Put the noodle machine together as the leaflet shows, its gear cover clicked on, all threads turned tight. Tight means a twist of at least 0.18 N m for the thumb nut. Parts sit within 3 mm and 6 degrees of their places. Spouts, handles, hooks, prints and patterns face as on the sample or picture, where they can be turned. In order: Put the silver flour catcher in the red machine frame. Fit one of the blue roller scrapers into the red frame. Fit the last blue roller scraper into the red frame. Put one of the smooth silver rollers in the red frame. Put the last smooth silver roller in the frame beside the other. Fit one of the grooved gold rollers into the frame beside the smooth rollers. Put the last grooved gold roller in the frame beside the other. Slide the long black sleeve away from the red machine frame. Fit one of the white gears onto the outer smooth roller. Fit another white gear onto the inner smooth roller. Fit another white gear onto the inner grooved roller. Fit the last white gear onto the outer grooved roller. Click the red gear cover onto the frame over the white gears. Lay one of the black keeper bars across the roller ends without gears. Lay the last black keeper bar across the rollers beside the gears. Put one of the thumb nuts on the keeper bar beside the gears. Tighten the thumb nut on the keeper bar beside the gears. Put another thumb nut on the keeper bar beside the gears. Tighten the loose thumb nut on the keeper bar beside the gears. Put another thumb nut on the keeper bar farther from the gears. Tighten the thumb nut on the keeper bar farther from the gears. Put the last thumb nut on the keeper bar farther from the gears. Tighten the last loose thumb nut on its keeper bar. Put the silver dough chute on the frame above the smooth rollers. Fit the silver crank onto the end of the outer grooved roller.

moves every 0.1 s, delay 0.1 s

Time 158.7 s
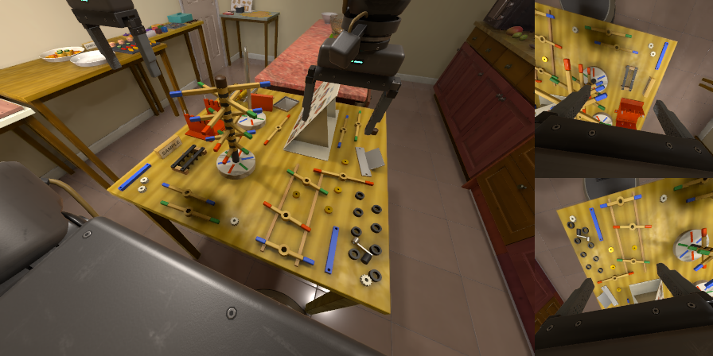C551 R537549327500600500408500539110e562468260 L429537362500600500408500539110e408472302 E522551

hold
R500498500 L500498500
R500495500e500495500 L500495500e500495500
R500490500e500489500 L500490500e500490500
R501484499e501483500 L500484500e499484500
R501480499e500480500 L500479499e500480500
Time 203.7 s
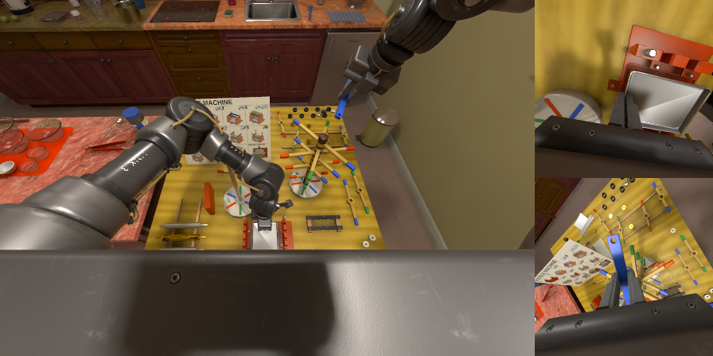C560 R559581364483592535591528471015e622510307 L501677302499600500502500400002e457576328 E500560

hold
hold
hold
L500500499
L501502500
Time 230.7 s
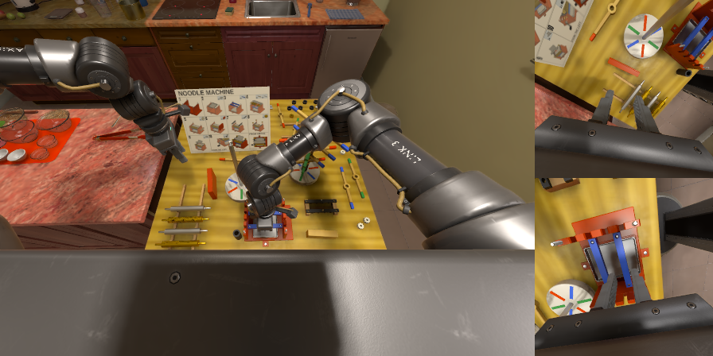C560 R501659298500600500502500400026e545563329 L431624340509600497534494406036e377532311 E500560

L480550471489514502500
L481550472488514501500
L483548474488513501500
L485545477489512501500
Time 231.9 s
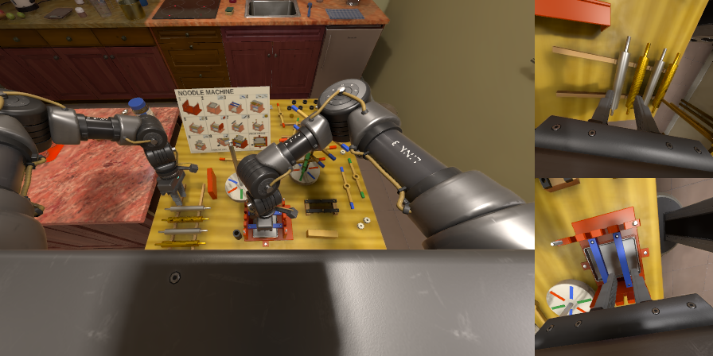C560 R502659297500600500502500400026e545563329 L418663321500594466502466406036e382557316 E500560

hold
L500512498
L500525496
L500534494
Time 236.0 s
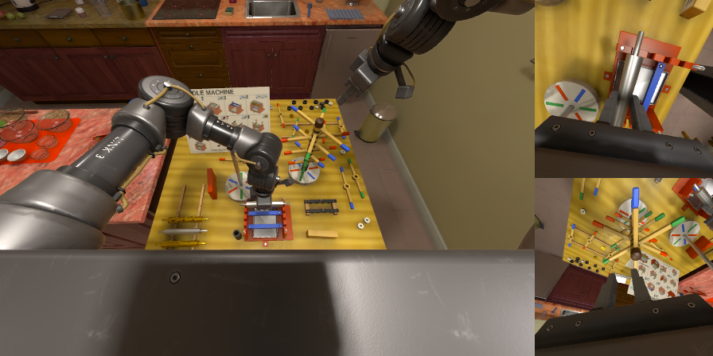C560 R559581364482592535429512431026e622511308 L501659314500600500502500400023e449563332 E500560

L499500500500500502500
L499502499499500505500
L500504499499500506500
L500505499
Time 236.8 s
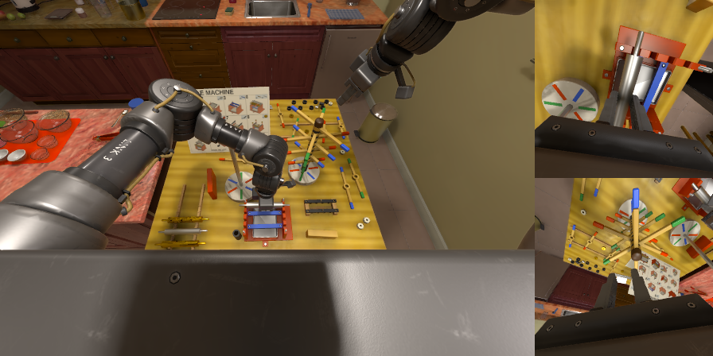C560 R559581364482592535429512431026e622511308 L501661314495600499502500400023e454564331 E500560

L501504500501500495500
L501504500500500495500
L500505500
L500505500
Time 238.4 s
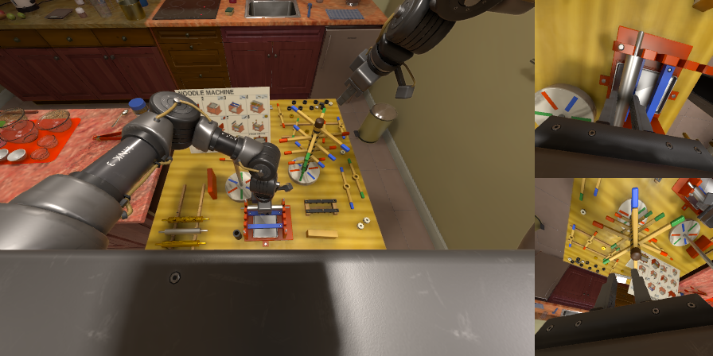C560 R559581364482592535429512431026e622511308 L501669314500600500502500400023e450570331 E500560

hold
hold
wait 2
L500500499500500500510
L500500499500500500508
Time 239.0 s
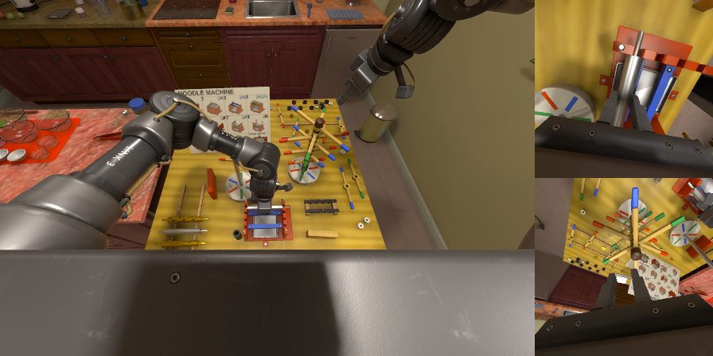C560 R559581364482592535429512431026e622511308 L501669314500600500502500400023e450570331 E500560

hold
hold
L499495500
L499484500
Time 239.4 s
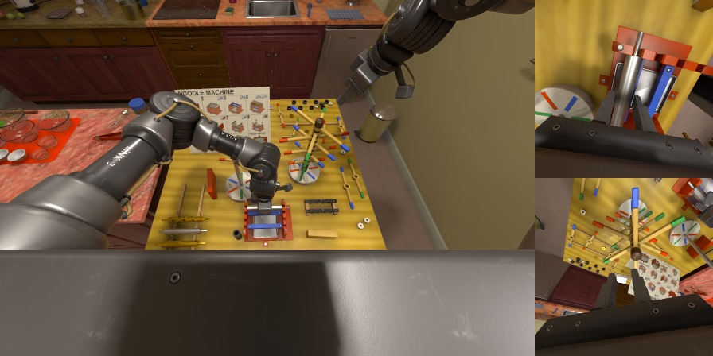C560 R559581364482592535429512431026e622511308 L501669314500600500502500400031e450570331 E500560

L499474500
L500469500
L500470500
L500473500
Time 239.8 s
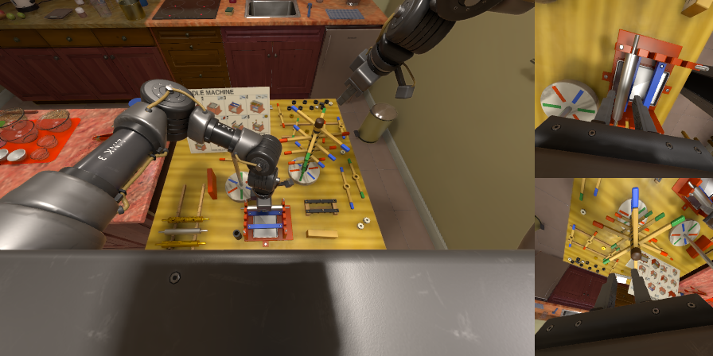C560 R559581364482592535429512431026e622511308 L501658314500600500502500400031e449562332 E500560

L500481500
hold
hold
hold
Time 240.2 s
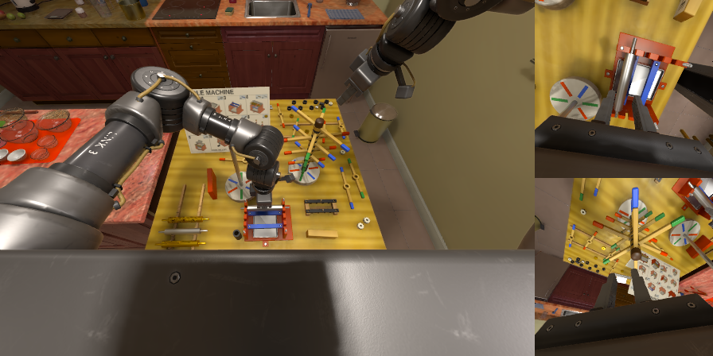C560 R559581364482592535429512431026e622511308 L501653314500600500502500400031e449559333 E500560

L489499496500500500505
L476497493
L461496489
L452495487
L445495485
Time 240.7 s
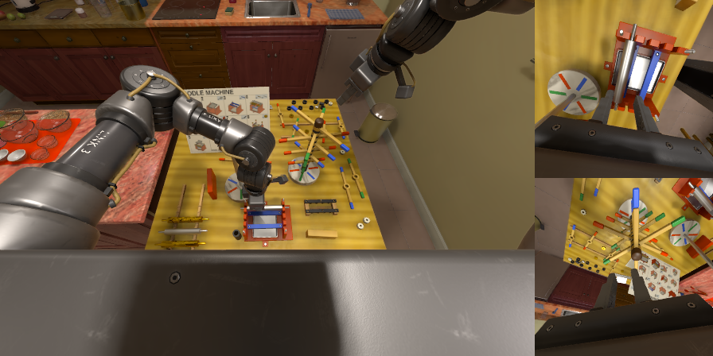C560 R559581364482592535429512431026e622511308 L491652311500600500502500400036e438558334 E500560

L443495485
L444495484e450494494
L444495484e447494491
L444495484e445495487
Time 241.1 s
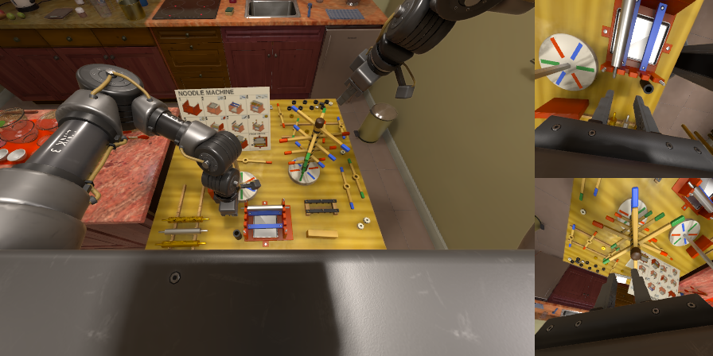C560 R559581364482592535429512431026e623511308 L472650307501600500502500400036e423557333 E500560

L443496484500500500500e440497482
L443497484e439496477
L443499485e436498470
L443501486
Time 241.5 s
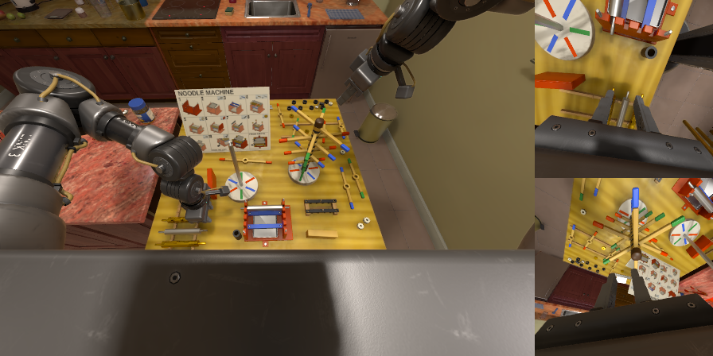C560 R559581364482592535429512431026e622511308 L447648300501600500502500400036e394555323 E500560

L443504486
L449511488
L455518491
L467525495
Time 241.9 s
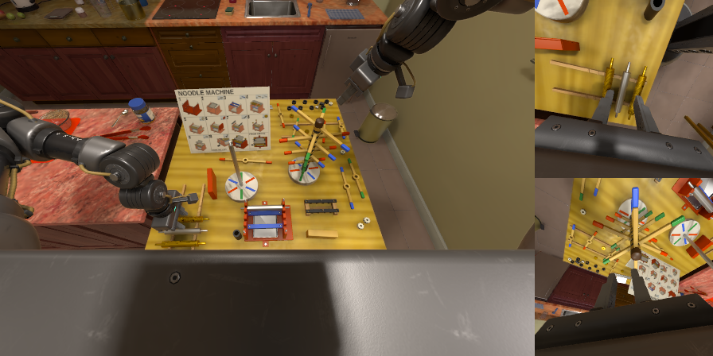C560 R559581364482592535429512431026e623511308 L427651295501600500502500400036e369557304 E500560

L479527497
L490526499
L496521500
L500512501
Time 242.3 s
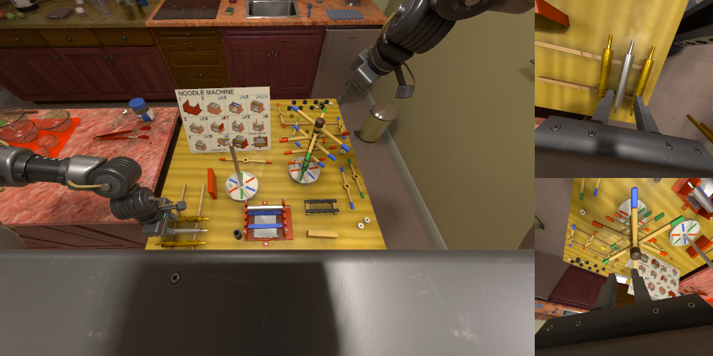C560 R559581364482592535429512431026e623511308 L419661294501600500502500400036e364564296 E500560

L500505500
hold
hold
hold
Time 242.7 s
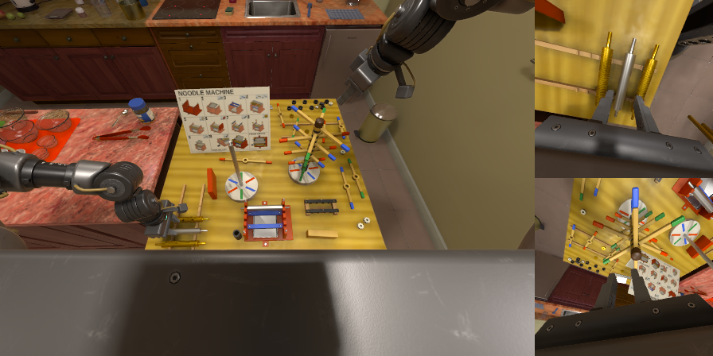C560 R559581364482592535429512431026e622511308 L418663294500600500502500400036e364564296 E500560

L501512500e503505502
L501524501
L500534501
L500534500501500501500
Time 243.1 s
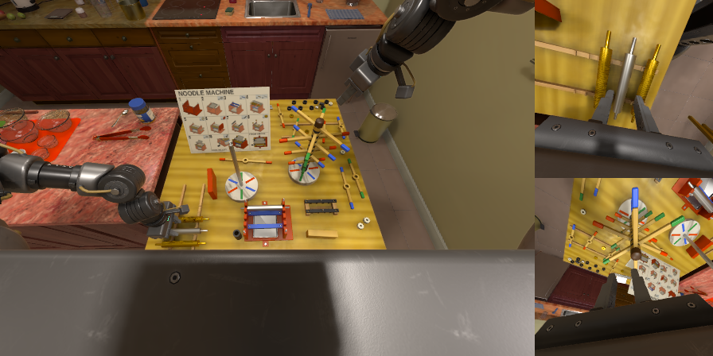C560 R559581364482592535429512431026e622511308 L419669294500600500502500400036e365569296 E500560

L500530500
L501523500
L500513501
L500505500
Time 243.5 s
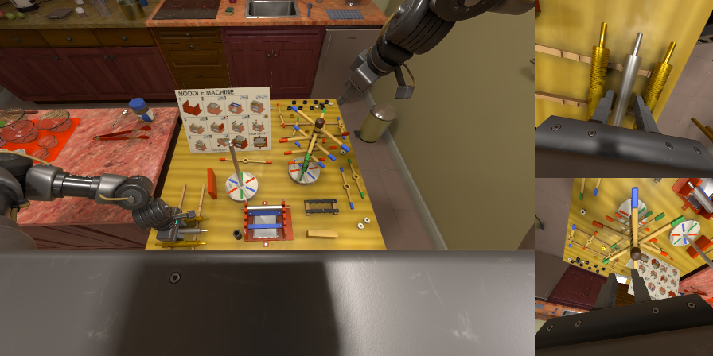C560 R559581364482592535429512431026e623511308 L419680294499600500502500400036e367575295 E500560

hold
hold
L500500500500500500464
hold
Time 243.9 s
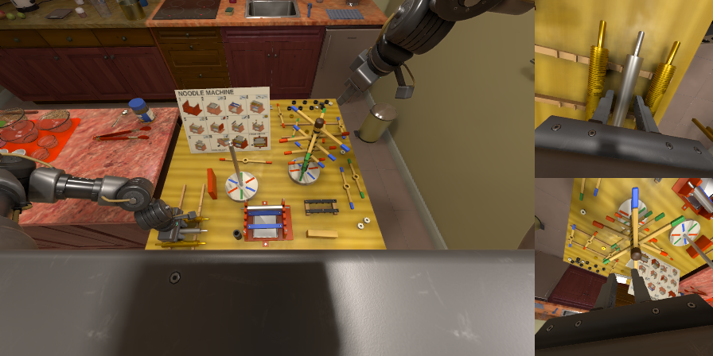C560 R559581364482592535429512431026e622511308 L419681294499600501502501400036e367575295 E500560

hold
hold
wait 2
L500493500
L501480500
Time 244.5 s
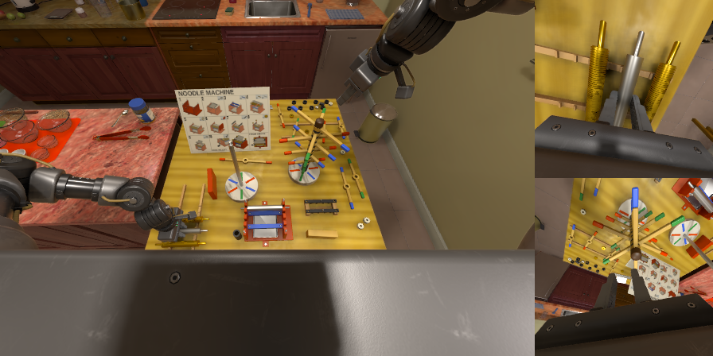C560 R559581364482592535429512431026e623511308 L419680294499600501502501400023e367575295 E500560

L503465505501501499500
L506453513503503498500
L509448522505504498500e498466510
L512447529505505498500e502462515
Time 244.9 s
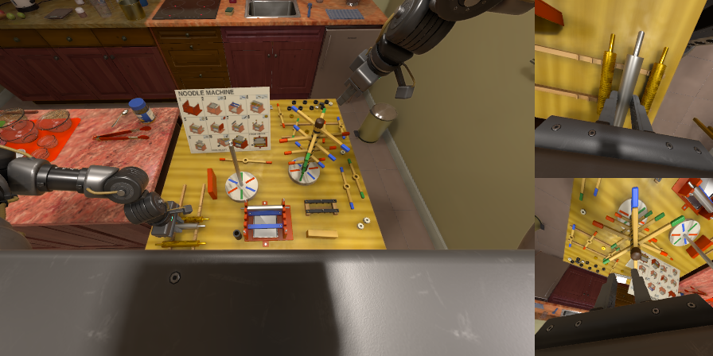C560 R559581364482592535429512431026e623511308 L421664299502600504499504400023e365565297 E500560

L514449534505505498500e507462517
L516450537505505497500
L517450539506505497500
L516451538506504498500
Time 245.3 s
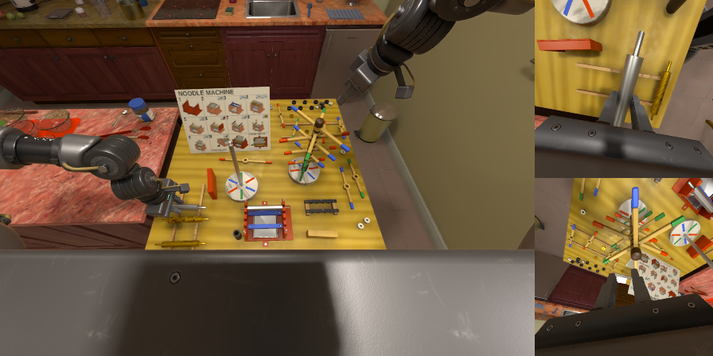C560 R559581364482592535429512431026e622511308 L426645312506599511492512401023e367551302 E500560

L516452538506504498500
L516452539506505498500
L517452540506505498500e509466507
L517452540505505498500e512465507
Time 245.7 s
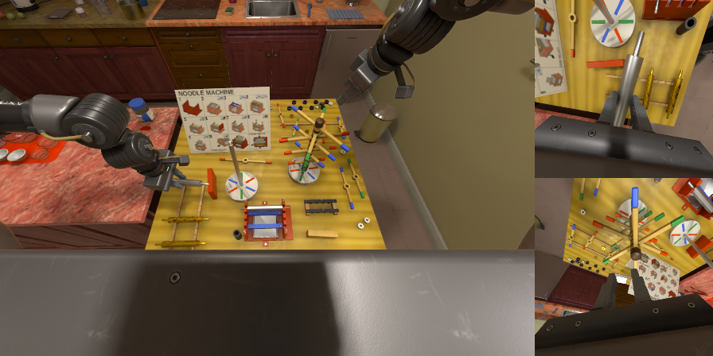C560 R559581364482592535429512431026e622511308 L433626327509598518487519403023e370538305 E500560

L517452540506504498500
L516452539506505498500
L516451539506505498500
L516451539506504498500
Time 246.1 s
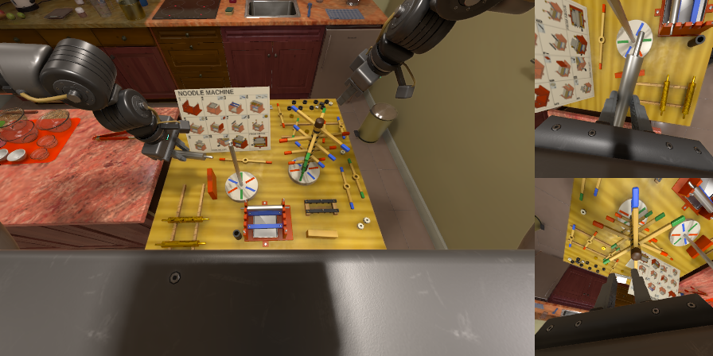C560 R559581364482592535429512431026e622511308 L439608343513596524481527406023e374527307 E500560

L516453538506504498500
L515455537506504499500
L514459533506504499500e514478504
L512464529505503499500e513480503
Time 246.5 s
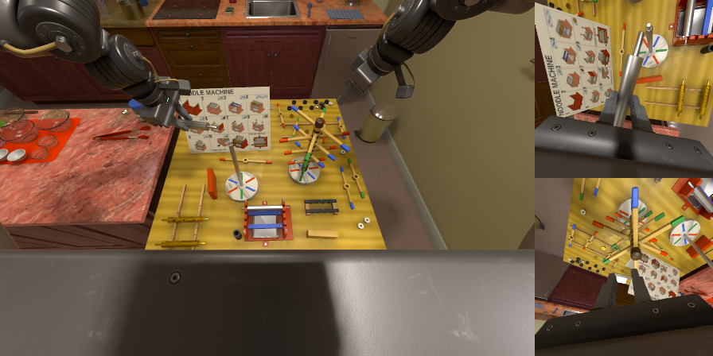C560 R559581364482592535429512431026e622511308 L445590357517594531477534409023e380518309 E500560

L509472523504503499500
L507477518504502499500
L505484511
L502492505
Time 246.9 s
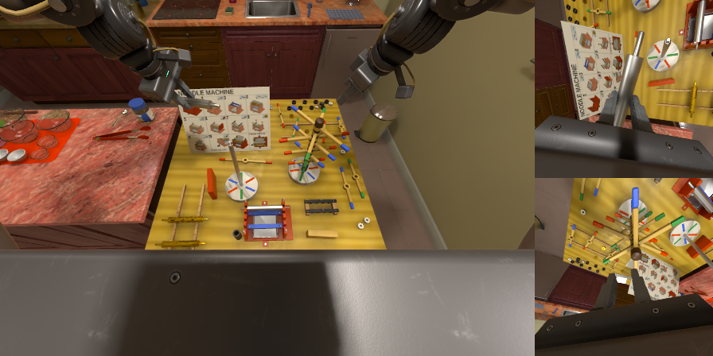C560 R559581364482592535429512431026e622511308 L448582364519592534475538411023e382514310 E500560

hold
hold
hold
B500500506
B500500516
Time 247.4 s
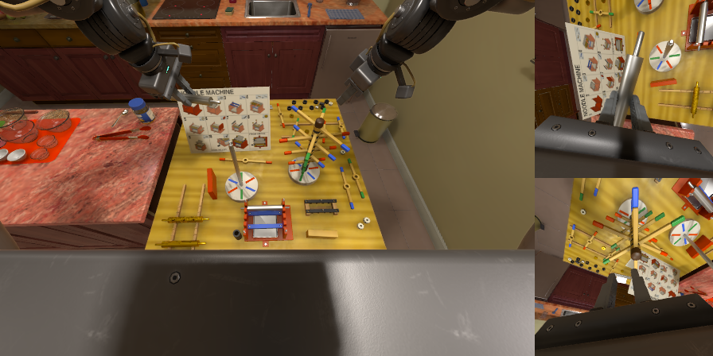C560 R559581364482592535429512431026e622511308 L448581365519592535475539411023e383513310 E500560

B500500529
R497499500 B500500540
L496500499 B500500551
B500500560
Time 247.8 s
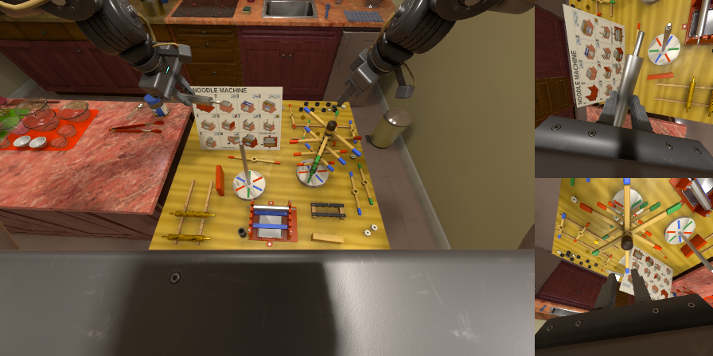C560 R559581364482592535429512431026e623511306 L448581365519592535475539411023e384513312 E500560

B500500568
R499500499 L499499499 B500500574
B500500579
R499500499 B500500581
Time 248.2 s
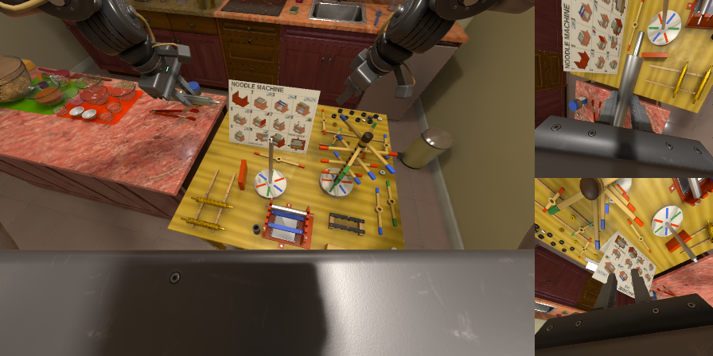C560 R558581364482592535429512431026e622511308 L448581365519592535475539411023e383514310 E500560

L499499499 B500500582
B500500581
B500500581
B500500576
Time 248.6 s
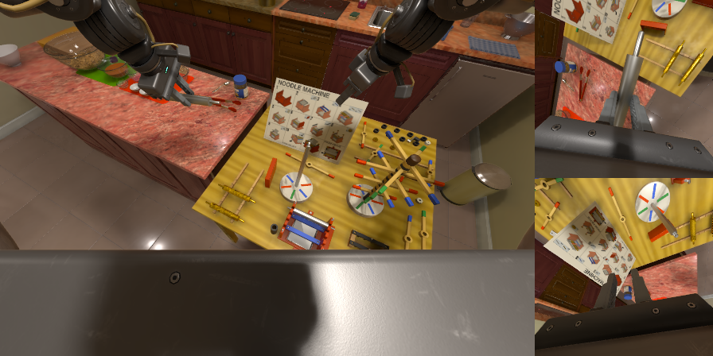C560 R558581364482592535429512431026e622511308 L448581365519592535475539411023e383514309 E500560

R501499499 B500500570
B500500561
B500500552
B500500543
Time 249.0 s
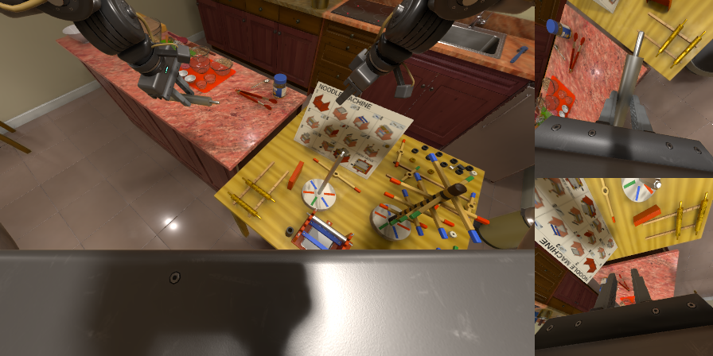C560 R559581364482592535429512431026e622511308 L448581365519592535475539411023e383514310 E500560

R502500499 L503499500 B500500532
R502500499 B500500521
R503500499
L503498500 B495500496
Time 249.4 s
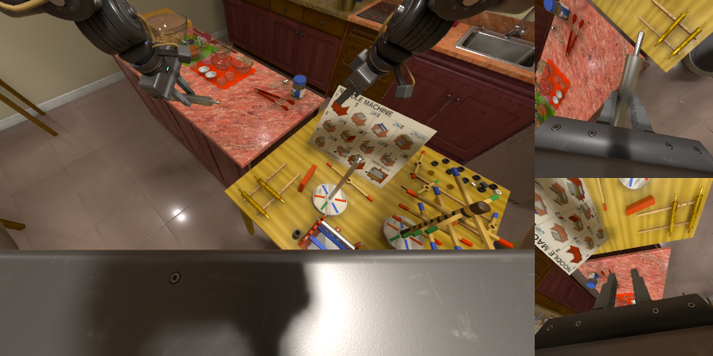C560 R559581364482592535429512431026e623511308 L448581365519592535475539411023e383514310 E500560

B487500482
B478501469
R503498494 L503497495 B469501458
B460502448
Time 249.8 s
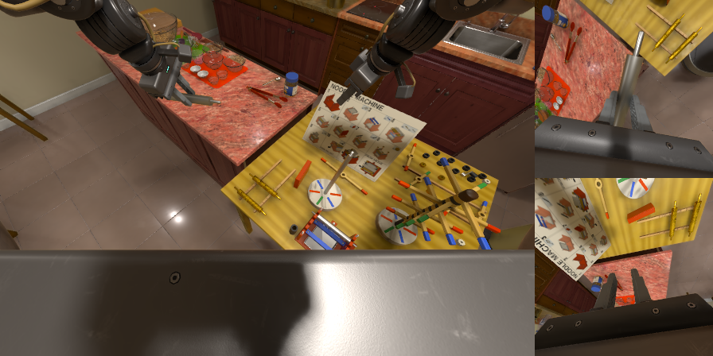C560 R559581364482592534429512431026e623511306 L449581365519592534475538411023e384513309 E500560

B453503439
R501498496 B448503431
L501498498 B443504427
L500499500500501500500 B439504422
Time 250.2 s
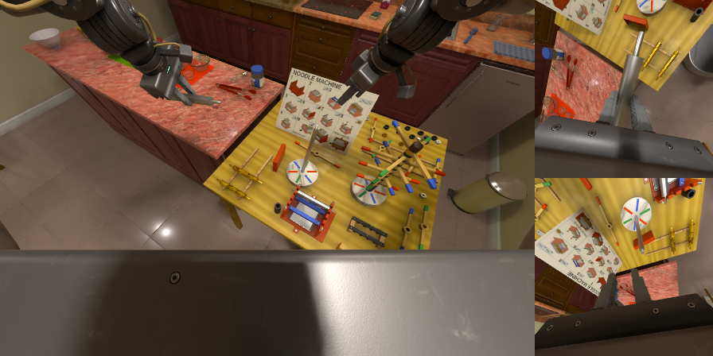C560 R559581364482592535429512431026e620511313 L449581365519592535475539411023e381513310 E500560

R499498498 B438505419
B438505420
B439505421
B442504426
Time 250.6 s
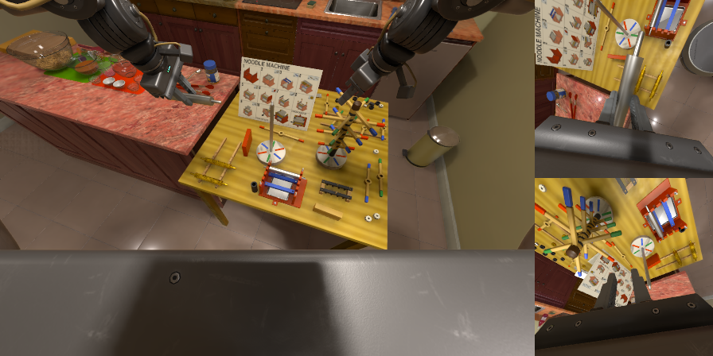C560 R559581364482592535429512431026e622511308 L449580365519592534474538411023e383513311 E500560

B446504431
B451503437
L497501501 B458503445
B466502457
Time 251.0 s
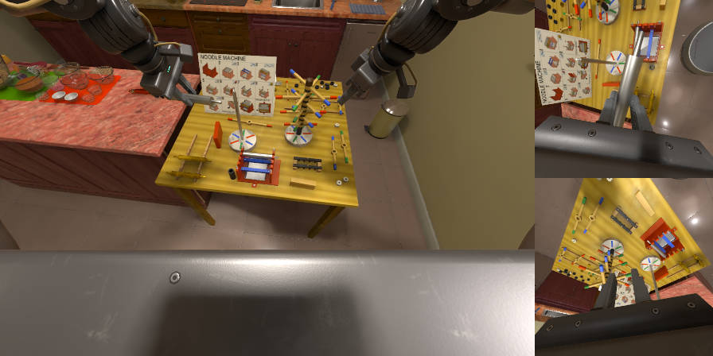C560 R559581364482592535429512431026e623511308 L449580365519592535474539412023e383514311 E500560

R498501502 B475501469
L497501503 B484501482
R496501504 B493501491
L495501503
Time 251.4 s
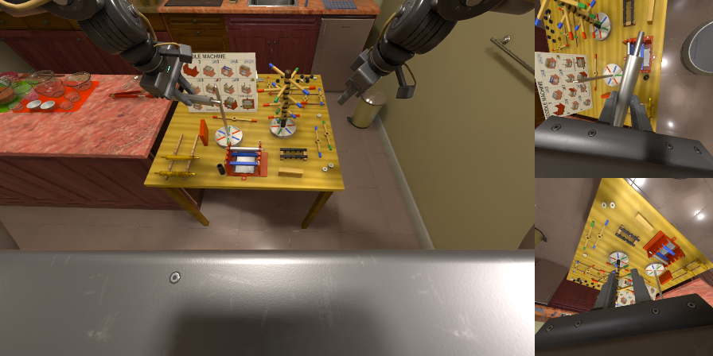C560 R559581364482592535429512431026e622511310 L448580365519592535474539412023e383514311 E500560

R498501503 L498501502500499500500
hold
hold
hold
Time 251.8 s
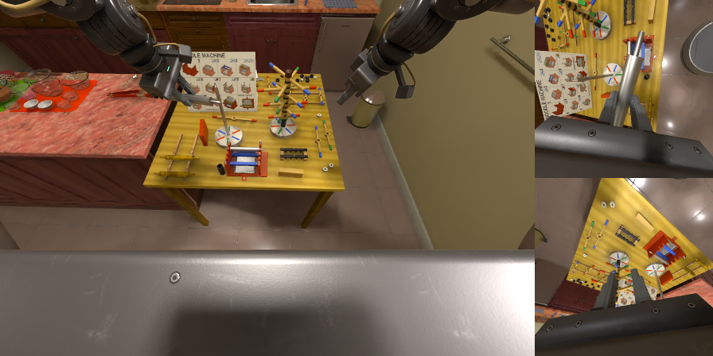C560 R559581364482592535429512431026e623511307 L448581365519592535475539411023e384513310 E500560

hold
hold
hold
hold
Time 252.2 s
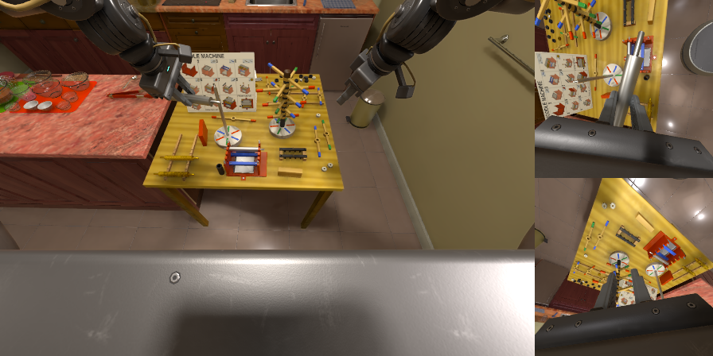C560 R559581364482592535429512431026e623511308 L448581365518592535475539411023e383513310 E500560

R500500500
L502500499 B500500500
L505510502502499500500
L509522506504497500500
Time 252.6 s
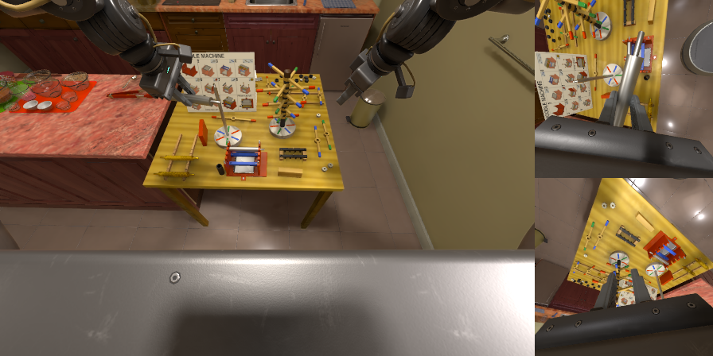C560 R559581364482592535429512431026e622511308 L449581365518592535475539411023e383514310 E500560

R500500500 L515537510505495501500
L519545514506495501500
L522551515507494501500
L523553515508494500500
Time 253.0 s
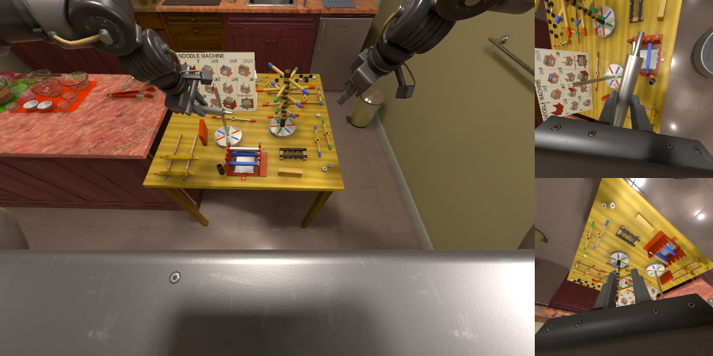C560 R559581364482592535429512431026e623511308 L456598370515589543480546413023e390523318 E500560

L523553514509493500500
L522553514509494501500e529537521
L522553515509494501500e532537519
L521553515509494500500e531540517
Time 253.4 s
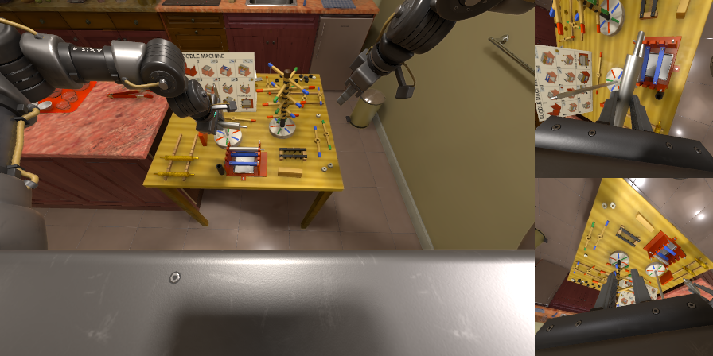C560 R559581364482592535429512431026e623511308 L465619376510584554487555417023e402538327 E500560

L521554515509494500500e530543513
L520553514509494500500
L518550512508494500500
L514550509508495500500
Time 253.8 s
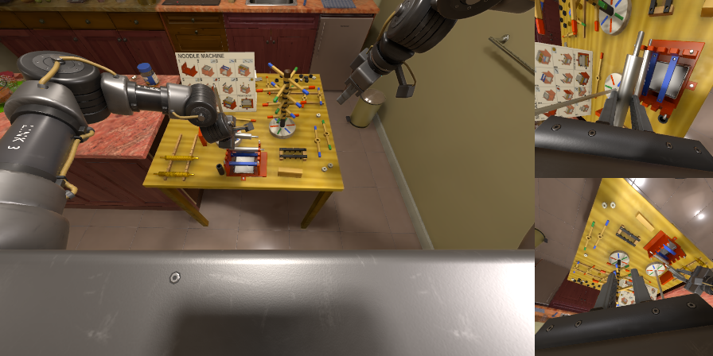C560 R559581364482592535429512431026e622511308 L472640381505577563493564423023e413555331 E500560

L511543508507495499500
L507538506506496500500
L504530503
L501523501502499500500
